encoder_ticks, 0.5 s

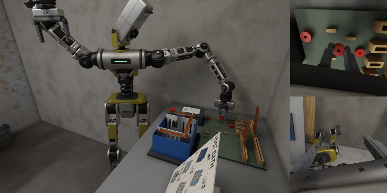R joints -9 138 49 92 -37 111 -141, 314 -255 564, 0 0 -100, 0 -100 0, 110. L joints 53 109 -103 85 -69 44 -69, 146 644 60, 0 1 -100, 57 82 1, 25. Torso joints 472. Base. Camera 1059 177 601, -92 -4 -39, -3 100 -2
1941,3621,2604,3090,1631,3316,440,110,2652,3286,879,3015,1262,2554,1262,25,472,0,0,2048

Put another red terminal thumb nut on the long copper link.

1940,3622,2604,3089,1631,3316,440,110,2612,3352,992,3120,1213,2616,1452,0,472,0,0,2048
